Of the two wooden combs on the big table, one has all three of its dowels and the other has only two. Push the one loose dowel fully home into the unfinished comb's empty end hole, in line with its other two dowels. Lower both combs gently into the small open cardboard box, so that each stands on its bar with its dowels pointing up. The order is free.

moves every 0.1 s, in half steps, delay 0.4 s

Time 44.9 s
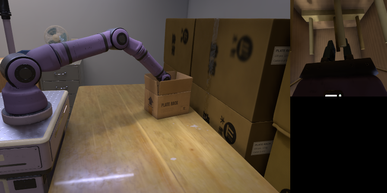C520 R554628599544582535438500578024e464523533

R497394499
R499392498
R498390497
R494388494
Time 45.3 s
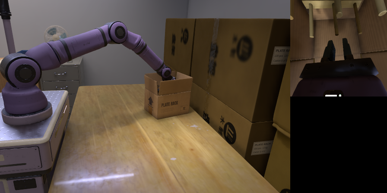C520 R554615599545582536438500578024e461514532

R486394490
R472414478
R457434466
R458458467
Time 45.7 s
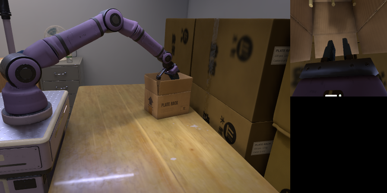C520 R554591599545582536438500578024e456500529

R468478475
R484492486
hold
hold
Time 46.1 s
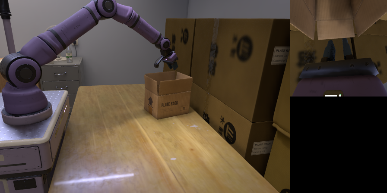C520 R548572594545582536438500578024e449484524

R497498499
hold
hold
hold
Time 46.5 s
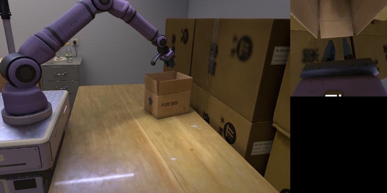C520 R544570591545582536438500578024e446479522

hold
hold
hold
hold
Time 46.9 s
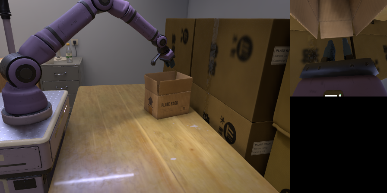C520 R544570591545582535438500578024e446479522

hold
hold
hold
hold
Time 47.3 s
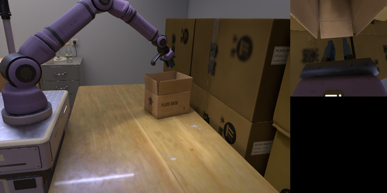C520 R544570591545582535438500578024e446479522

done
